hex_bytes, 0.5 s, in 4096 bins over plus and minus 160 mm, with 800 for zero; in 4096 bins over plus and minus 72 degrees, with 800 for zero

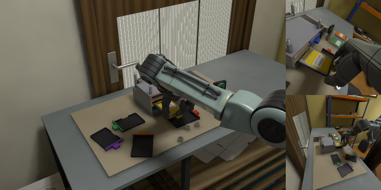R 89 570 789, -8 99 13, 87 1 49, 45, tips 19 13 149, 19 101 150, 6 52 138, -14 49 71. Base. Camera 654, -3 53 85, 100 6 0

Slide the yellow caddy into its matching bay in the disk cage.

8A28058307FF806800BDF800800800800800800800800800800800800800800800
